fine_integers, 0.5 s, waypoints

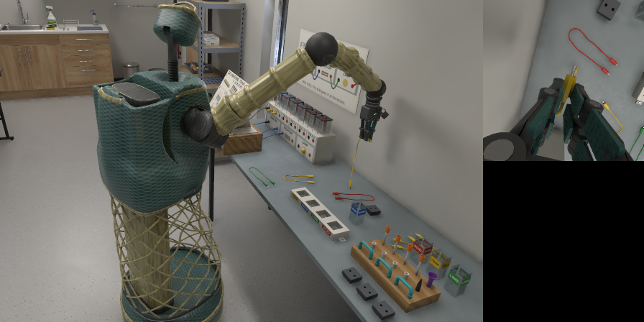R 765 -542 279, -1 -2 -100, -94 33 0, 12. Base. Camera -793 -1291 957, 62 63 -46, 73 -68 5
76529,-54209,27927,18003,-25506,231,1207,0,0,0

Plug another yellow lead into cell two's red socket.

76707,-48000,33645,24212,-19792,348,699,-3,0,-3
